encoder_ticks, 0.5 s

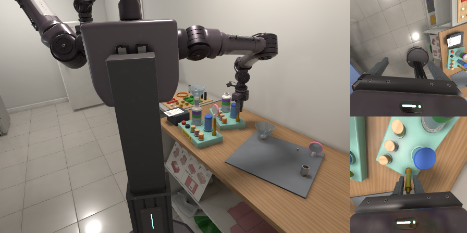R joints 41 83 -66 81 -65 -1 50, 371 -553 115, 0 0 -100, 59 -81 -1, 24. L joints -30 146 44 94 -84 46 133, 483 251 507, 0 0 -100, 0 -100 0, 110. Torso joints 896. Base. Camera -729 -56 662, 89 -9 -44, -12 -99 -5
2514,2994,1299,2971,1308,2033,2621,24,1712,3711,2554,3120,1090,2571,3557,110,896,0,0,2048

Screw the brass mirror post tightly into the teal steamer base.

2530,2995,1283,2968,1312,2038,1912,24,1712,3711,2554,3120,1090,2571,3557,110,896,0,0,2048
